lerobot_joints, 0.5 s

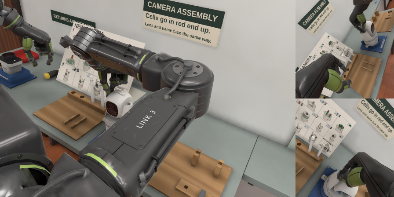R joints 97 -7 -90 91 59 -85 87, 428 176 192, 2 2 -100, 97 23 2, 0, tips 15 38 124, 16 54 125, 7 44 74, -10 40 66, -21 39 59. L joints 131 109 -101 126 98 -83 -3, 310 407 237, 0 1 -100, -92 39 0, 15, tips 15 -26 124, 15 -68 126, 6 -43 74, -10 -40 66, -21 -39 60. Torso joints 456. Base. Camera 26 -361 608, 61 56 -55, 71 -70 7
{"right_j1.pos": 97.5, "right_j2.pos": -6.9, "right_j3.pos": -89.9, "right_j4.pos": 91.1, "right_j5.pos": 59.4, "right_j6.pos": -85.4, "right_j7.pos": 87.2, "right_grip.pos": 0, "right_thumb_x.pos": 15.4, "right_thumb_y.pos": 38.3, "right_thumb_z.pos": 124.1, "right_index_x.pos": 16.4, "right_index_y.pos": 54.2, "right_index_z.pos": 125.5, "right_middle_x.pos": 6.6, "right_middle_y.pos": 43.8, "right_middle_z.pos": 74.1, "right_ring_x.pos": -9.9, "right_ring_y.pos": 40.3, "right_ring_z.pos": 65.8, "right_little_x.pos": -21.3, "right_little_y.pos": 38.8, "right_little_z.pos": 59.4, "left_j1.pos": 130.5, "left_j2.pos": 109.4, "left_j3.pos": -101.3, "left_j4.pos": 126.4, "left_j5.pos": 97.6, "left_j6.pos": -82.7, "left_j7.pos": -2.7, "left_grip.pos": 16, "left_thumb_x.pos": 14.7, "left_thumb_y.pos": -25.6, "left_thumb_z.pos": 124.4, "left_index_x.pos": 15.0, "left_index_y.pos": -68.0, "left_index_z.pos": 125.5, "left_middle_x.pos": 5.9, "left_middle_y.pos": -43.4, "left_middle_z.pos": 74.3, "left_ring_x.pos": -9.9, "left_ring_y.pos": -40.0, "left_ring_z.pos": 66.0, "left_little_x.pos": -21.3, "left_little_y.pos": -38.8, "left_little_z.pos": 59.6, "t1.pos": 456.2, "forward.pos": 0.0, "left.pos": 0.0, "turn_left.pos": 0.0}

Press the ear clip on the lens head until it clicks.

{"right_j1.pos": 96.7, "right_j2.pos": -7.0, "right_j3.pos": -90.8, "right_j4.pos": 91.1, "right_j5.pos": 59.6, "right_j6.pos": -85.6, "right_j7.pos": 87.1, "right_grip.pos": 0, "right_thumb_x.pos": 14.8, "right_thumb_y.pos": 37.4, "right_thumb_z.pos": 124.1, "right_index_x.pos": 15.6, "right_index_y.pos": 57.6, "right_index_z.pos": 125.8, "right_middle_x.pos": 6.6, "right_middle_y.pos": 43.9, "right_middle_z.pos": 74.2, "right_ring_x.pos": -9.9, "right_ring_y.pos": 40.3, "right_ring_z.pos": 65.4, "right_little_x.pos": -21.0, "right_little_y.pos": 38.8, "right_little_z.pos": 59.5, "left_j1.pos": 130.6, "left_j2.pos": 109.3, "left_j3.pos": -101.3, "left_j4.pos": 126.2, "left_j5.pos": 97.6, "left_j6.pos": -82.8, "left_j7.pos": -2.7, "left_grip.pos": 16, "left_thumb_x.pos": 14.6, "left_thumb_y.pos": -25.7, "left_thumb_z.pos": 124.4, "left_index_x.pos": 14.8, "left_index_y.pos": -67.9, "left_index_z.pos": 125.5, "left_middle_x.pos": 5.7, "left_middle_y.pos": -43.5, "left_middle_z.pos": 74.5, "left_ring_x.pos": -10.0, "left_ring_y.pos": -39.9, "left_ring_z.pos": 65.9, "left_little_x.pos": -21.0, "left_little_y.pos": -38.8, "left_little_z.pos": 59.6, "t1.pos": 455.4, "forward.pos": 0.2, "left.pos": 0.1, "turn_left.pos": 0.0}
